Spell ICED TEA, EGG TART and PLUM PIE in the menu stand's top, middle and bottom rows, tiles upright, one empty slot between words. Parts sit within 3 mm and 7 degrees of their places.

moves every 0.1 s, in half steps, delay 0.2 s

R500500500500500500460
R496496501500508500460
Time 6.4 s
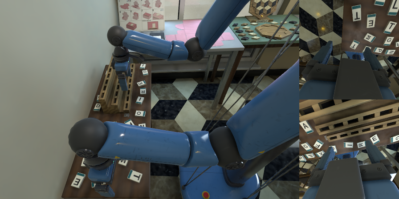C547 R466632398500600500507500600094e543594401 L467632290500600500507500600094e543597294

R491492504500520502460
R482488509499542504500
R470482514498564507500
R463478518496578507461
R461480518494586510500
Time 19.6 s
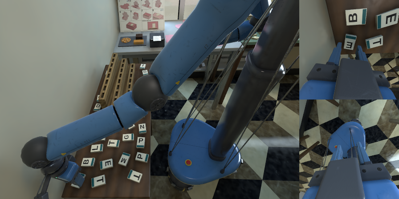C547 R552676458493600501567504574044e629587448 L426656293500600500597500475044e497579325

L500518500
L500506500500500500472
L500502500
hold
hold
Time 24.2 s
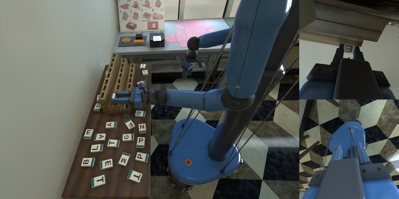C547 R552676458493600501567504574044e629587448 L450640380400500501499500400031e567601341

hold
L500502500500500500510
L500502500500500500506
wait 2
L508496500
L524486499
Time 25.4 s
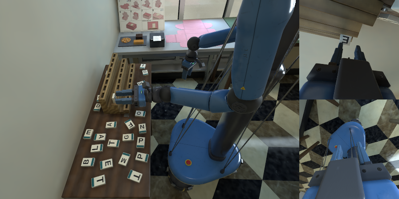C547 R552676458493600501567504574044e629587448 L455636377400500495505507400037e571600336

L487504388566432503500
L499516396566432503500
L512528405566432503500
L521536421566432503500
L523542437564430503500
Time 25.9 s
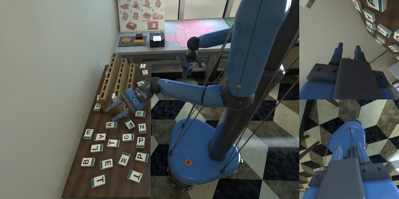C547 R552677458493600501567504574044e629587448 L453633345422520441557562446042e567602342

L526546453564430503500
L529548469566430501500
L527544487566430501500
L524540501564432499500
L523532513564432495500
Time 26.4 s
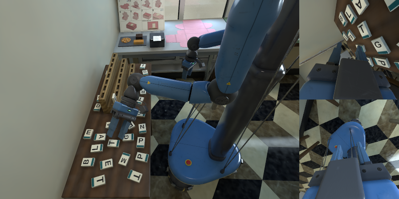C547 R552676458493600501567504574044e629587448 L460645329466562429563571532044e556603349

L519522525564432493500
L511512534562434491500
L506502536561438487500
L503500530552450488500
L505506520534468488500
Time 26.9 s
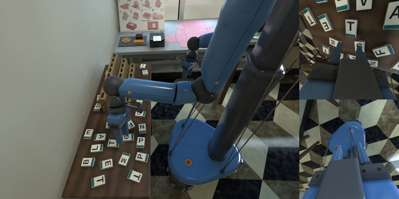C547 R552676458493600501567504574044e629587448 L465652332502593464526534590044e542602350

L507510512518482493500
hold
hold
hold
L502514500500500498500
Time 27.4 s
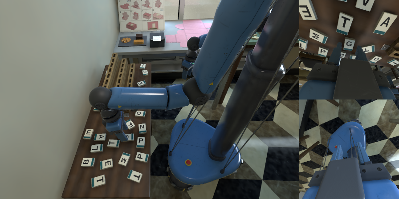C547 R552676458493600501567504574044e629587448 L466654338517599501494500600044e536601347

L502528500
L502532500
L502528500
L500518500
L500508500500498502472
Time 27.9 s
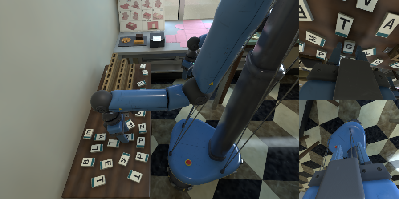C547 R552676458493600501567504574044e629587448 L467659339518598501494500600044e536601347

hold
L500500500500500500500
hold
hold
hold
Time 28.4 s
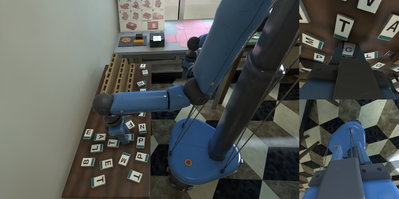C547 R552676458493600501567504574044e629587448 L467661339517598501493500600032e536601347

L500496500
L496482502498500502500
L488462509494500508500
L467438525483500525500
L448418544472500541500
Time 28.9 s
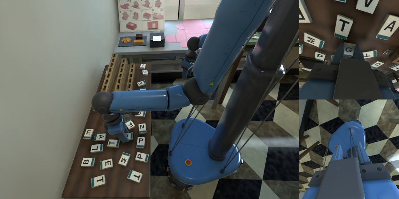C547 R552676458493600501567504574044e629587448 L466659339516599500493501600031e536601348

L441410565470500553500
L441412579477500565500
L446418592485502573500
L453424604493506576500
L467438616505514578500
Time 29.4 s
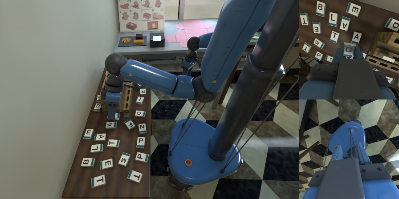C547 R552677458493600501567504574044e629587448 L452636355469592477487519597031e544602351

L484456625513522573500
L501490622519528561500
L515524605518528545500
L515542563511520526500
L507544524506510508500
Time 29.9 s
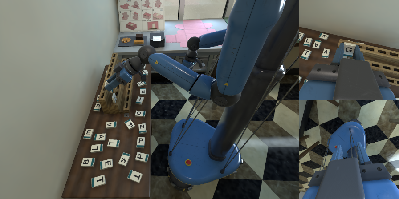C547 R552676458493600501567504574044e629587448 L447626387417556493495504600031e559603346

L502528504
L500510500
hold
hold
L504502498499500514500
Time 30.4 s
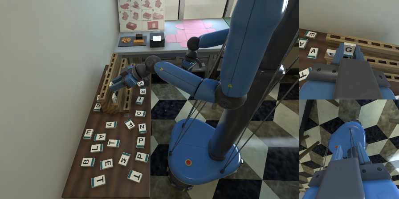C547 R552676458493600501567504574044e629587448 L448633392414550501501500600031e562602343

L506506498499500530500
L508510500502500534500
L510510500501500532500
L510512502499500530500
L508514502499500524500
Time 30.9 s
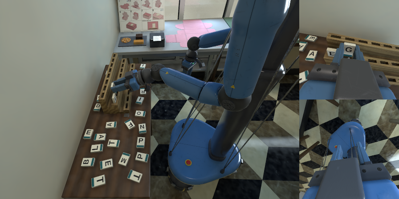C547 R552676458493600501567504574044e629587448 L449634392406535501501500600031e565602340

L504514502501500514500
L500514500
L500514500
L500516500
L500512500
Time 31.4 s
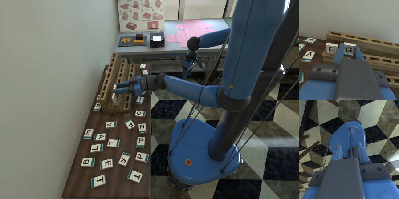C547 R552676458493600501567504574044e629587448 L451638392402517501501500600031e564602340

L500510500
hold
hold
L500500500500500500510
L500500500500500500506
hold
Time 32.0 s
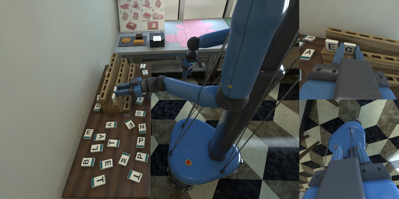C547 R552676458493600501567504574044e629587448 L451641392402517501501500600031e563602341

hold
L504498500
L516490499
L528476501498498500500
L532454503486486495500
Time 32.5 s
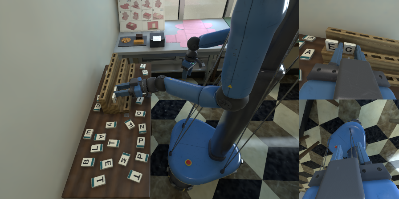C547 R552676458493600501567504574044e629587448 L451641393402517501501500600037e563602341

L534442510473476483507
L533468533460476462500
L530502553451482440500
L533530575451498428500
L538546590453514424500
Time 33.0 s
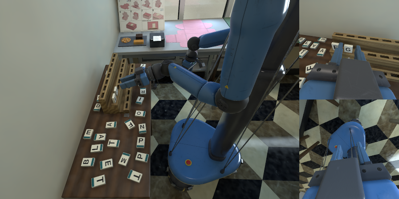C547 R552676458493600501567504574044e629587448 L459631394404526486490515598037e560602340

L540550596457528424500
L542550598463536424500
L540546600467544425500
L539540602471548427500
L536532600477552427500
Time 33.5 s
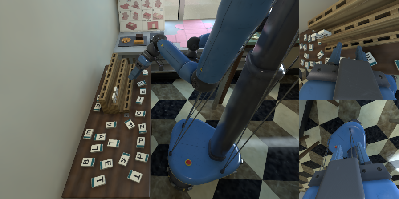C547 R552676458493600501567504574044e629587448 L471643419439574472531555577044e545601366

L536522596483554427500
L536514590491554428500
L534510581497550434500
L525512557502536452500
L513514531503520470500
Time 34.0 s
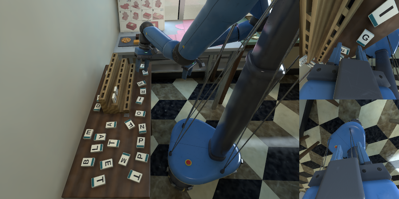C547 R552677458493600501567504574044e629587448 L481651446485595473590525536044e529589392

L507510512501510486500
hold
hold
L500500500
hold
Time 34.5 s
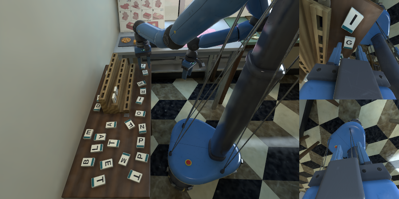C547 R552677458493600501567504574044e629587448 L485654454504596474598500517044e522579402

L500502500
L498512500
L498526500
L500530500
L500528500
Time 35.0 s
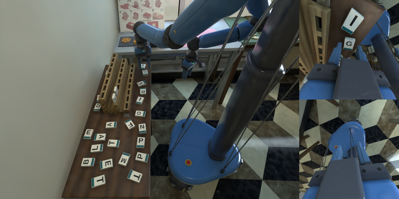C547 R552676458493600501567504574044e629587448 L485656454504596474598500517044e522579403

L500518500
L500508502502500500472
hold
hold
hold
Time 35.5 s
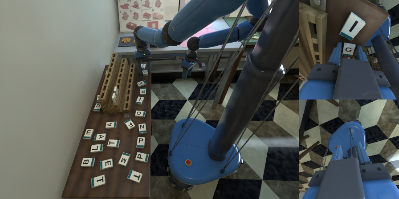C547 R552677458493600501567504574044e629587448 L485661454504597475598500517041e521576405

L498498500
L494486500500498502500
L486472501502494506500
L464454494507484520500
L441440485511472532500
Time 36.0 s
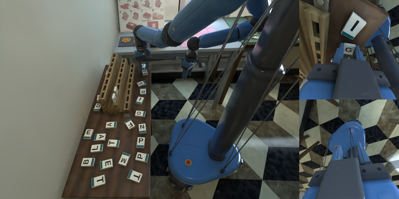C547 R552677458493600501567504574044e629587448 L484659454503597475598501519031e521577404

L429434469518462541500
L420434454522452549500
L421438437526446553500
L429442427530444553500
L436450415532444553500
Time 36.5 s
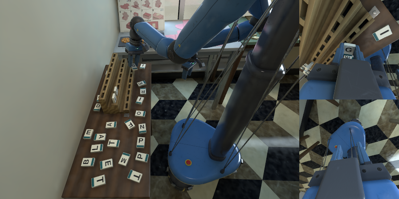C547 R552676458493600501567504574044e629587448 L466642447475596488580528553031e526588390

L444458408534446555500
L454466404540450554500
L464472400544454554500
L478484401546460554500
L490496406548468552500
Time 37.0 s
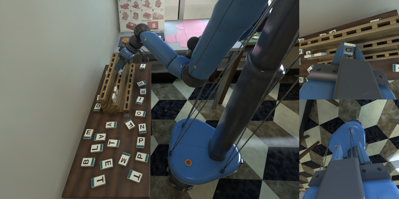C547 R552677458493600501567504574044e629587448 L451630422435576496527528592031e538600368

L499508432538480540500
L504520466523492523500
L503520488510498510500
L502512496
hold
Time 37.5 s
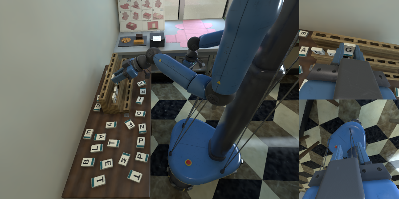C547 R552676458493600501567504574044e629587448 L449632404414550501501500600031e556603348

L500500500
hold
L502502500500500508500
L504506500501500518500
L506510500499500524500
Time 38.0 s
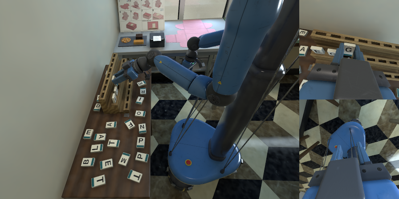C547 R552677458493600501567504574044e629587448 L449633404413550501501500600031e556603347

L506510500499500526500
L506510500501500522500
L506512500501500520500
L504514502501500512500
L502514502500500504500
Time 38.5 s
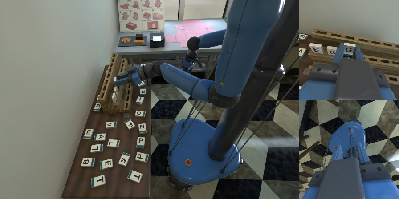C547 R552676458493600501567504574044e629587448 L451635404405530501501500600031e558603344

L500514500
L500516500
L500512500
L500510500
L500506500
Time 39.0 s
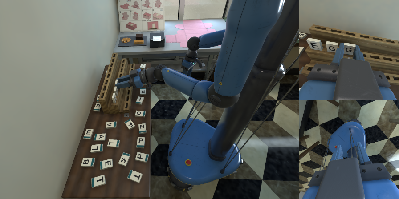C547 R552676458493600501567504574044e629587448 L451640404403526501501500600031e558603345

hold
hold
L500502500500500500510
L500502500500500500506
hold
hold
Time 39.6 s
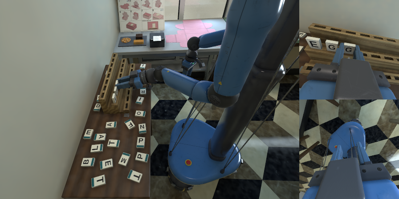C547 R552676458493600501567504574044e629587448 L451640404403525501501500600031e557603345

hold
hold
L504494500
L514482499
L524468491494498498500
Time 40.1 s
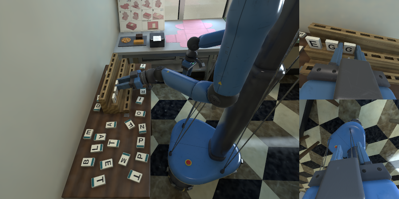C547 R552677458493600501567504574044e629587448 L451641404403526501501500600037e557603345

L522446465478492495500
L517440435457488486507
L506462408439486475500
L497488392428486463500
L499508390426492453500
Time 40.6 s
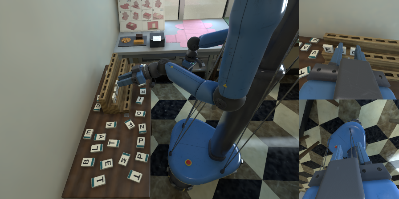C547 R552676458493600501567504574044e629587448 L456630397405530492497517598037e561602340

L505520392430496447500
L515528395435502441500
L524530403441506435500
L532532408447512430500
L536534416455518428500
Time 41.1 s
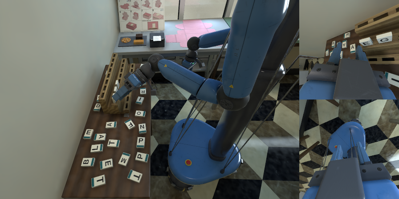C547 R552677458493600501567504574044e629587448 L457632368425553460516573567044e564602341

L543534424463522426500
L547534430471526423500
L551534438478532421500
L554534446487536423500
L556534453495538426500
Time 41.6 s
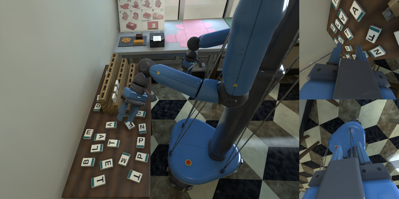C547 R552676458493600501567504574044e629587448 L468642345460574445575561528044e564602345

L550534464501536436500
L537532476504526454500
L521526487503514474500
L508512496500506490500
L502502500500502498500
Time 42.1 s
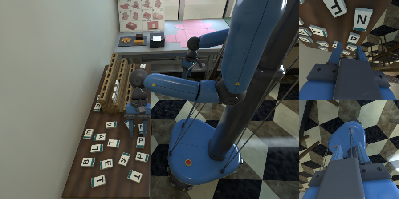C547 R552676458493600501567504574044e629587448 L482651334494586450600505496044e564602348

hold
hold
L500514500
L502528502
L502530502
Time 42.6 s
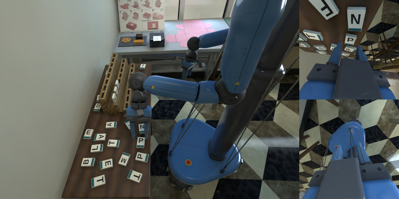C547 R552676458493600501567504574044e629587448 L483653334496587450600500493044e563602348

L502526500
L500518500
L500508500500500500472
L500502500
hold
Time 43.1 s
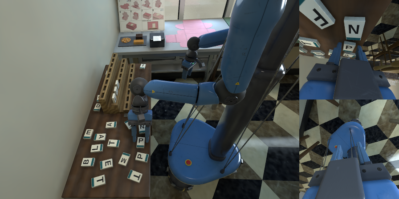C547 R552676458493600501567504574044e629587448 L483660334497587450600500493044e563602348

hold
L500500500
hold
L498498500500500502500
L492490504500494510500
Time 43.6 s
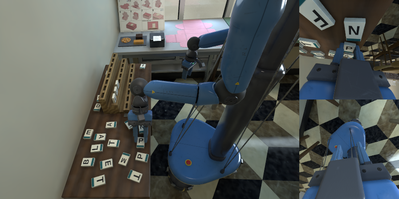C547 R552676458493600501567504574044e629587448 L483660334497587450600500493031e563602348

L486482509501486522500
L473478519504472544500
L461476530507460564500
L456474540515456573500
L456476546525456577500
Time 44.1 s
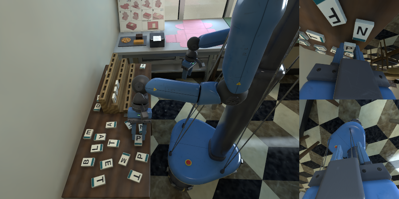C547 R552676458493600501567504574044e629587448 L480657336486586450598519505030e565602347

L456476552537458576500
L461476558545462574500
L467474566553466570500
L475474571561470563500
L481472577569474557500
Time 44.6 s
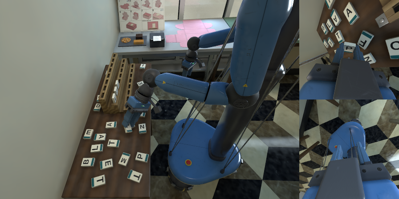C547 R552676458493600501567504574044e629587448 L468650349448574458553567552030e572601342

L488474581574478553500
L496478582578484545500
L502482580576490535500
L507492560559496521500
L508504538536498510500
